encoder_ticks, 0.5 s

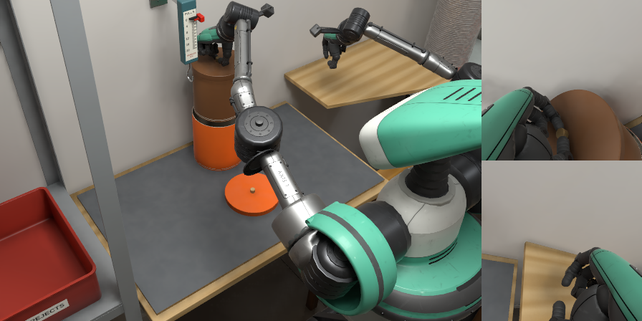R joints 90 56 -70 90 54 -86 57, 600 -345 262, 4 -3 -100, 88 -48 5, 11, tips 17 29 106, 18 66 108, 6 43 74, -10 40 66, -22 39 60. L joints 108 -4 -80 31 65 -75 38, 692 -2 342, 6 0 -100, -100 -4 -6, 2, tips 17 -34 106, 18 -58 108, 6 -45 62, -10 -43 56, -22 -41 51. Torso joints 314. Base. Camera -295 696 1111, 57 -46 -68, -61 -79 3
3076,2690,1249,3070,2660,1067,2697,11,17,29,106,18,66,108,6,43,74,-10,40,66,-22,39,60,3277,2002,1142,2403,2788,1192,2480,2,17,-34,106,18,-58,108,6,-45,62,-10,-43,56,-22,-41,51,314,0,0,2048

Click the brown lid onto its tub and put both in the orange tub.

3076,2692,1249,3073,2661,1067,2698,11,18,29,106,18,66,108,6,44,74,-10,40,66,-21,39,59,3257,2041,1127,2480,2782,1194,2522,0,19,-48,98,21,-44,100,6,-46,62,-11,-43,56,-22,-41,51,314,0,0,2048
